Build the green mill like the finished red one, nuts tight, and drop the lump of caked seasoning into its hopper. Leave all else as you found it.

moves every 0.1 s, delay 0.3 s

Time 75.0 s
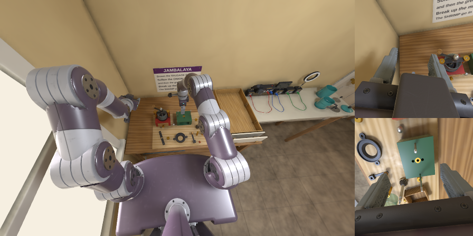C559 R513692389500600500492500600094e526588338 L434642371489558580597522498060e447546293

L500497501501496495500
hold
L501499499
hold
hold
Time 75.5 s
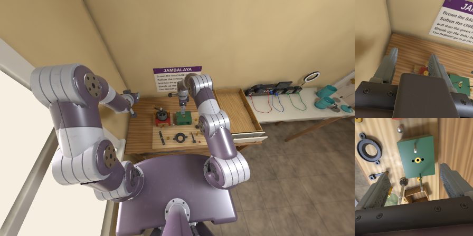C559 R513692389500600500492500600094e526588338 L434640375487558581599500516060e447546294

hold
L501498498
R501498498 L501498497
hold
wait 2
R500499494
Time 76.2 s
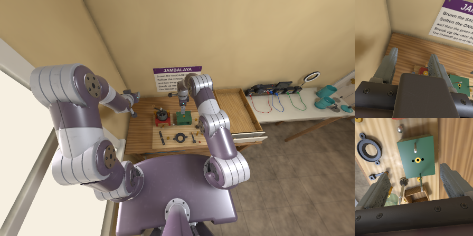C559 R513692388500600500492500600094e526588338 L434640375487558581599500516060e447546293

R500499487
R499499476500499500500
R499500466500498500500
R498504460500498500500
R498510458500498500500
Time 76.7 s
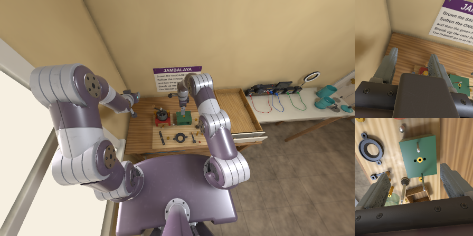C559 R513692385500600500492500600094e526584337 L434640375487558581599500516060e447546293

R498520462500498500500
R499530467500497500500
R499537470500497500500
R500540471500498500500
R500541472500498500500
